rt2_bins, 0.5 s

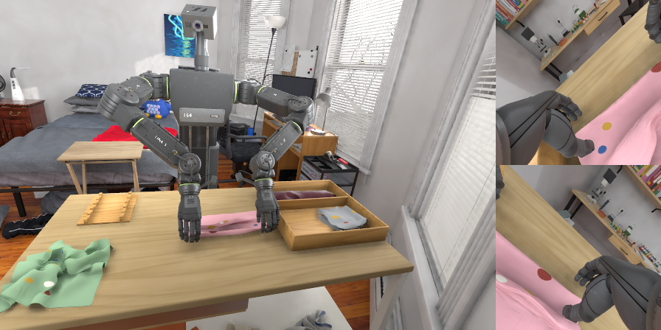R 603 -61 25, -1 -1 -100, 100 0 -1, 42, tips 12 12 105, 18 67 105, 3 67 105, -11 67 102, -23 69 92. L 597 151 29, -1 0 -100, -100 0 1, 42, tips 13 -12 105, 17 -67 105, 4 -67 105, -11 -68 102, -23 -69 92. Base. Camera 1227 -100 499, -89 27 -37, 25 96 8

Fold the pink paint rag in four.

0 122 128 125 129 130 128 122 128 128 128 128 128 128 128 128 128 128 128 128 128 128 128 126 128 123 129 130 128 124 128 128 128 128 128 128 128 128 128 128 128 128 128 128 128 128 128 128
